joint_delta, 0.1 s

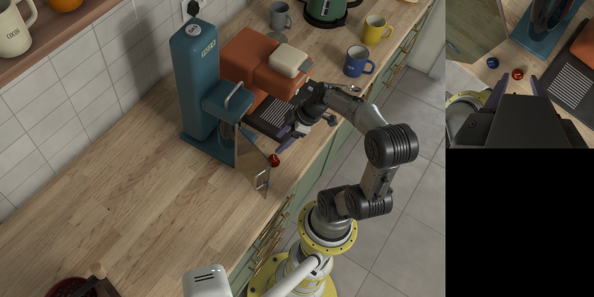R joints 37 -24 22 126 28 52 -88, 239 -70 106, 33 22 -92, 55 -83 0, 48. Camera -77 564 1109, 36 -42 -83, -78 -63 -1

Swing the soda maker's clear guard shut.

R493538501530494454437500
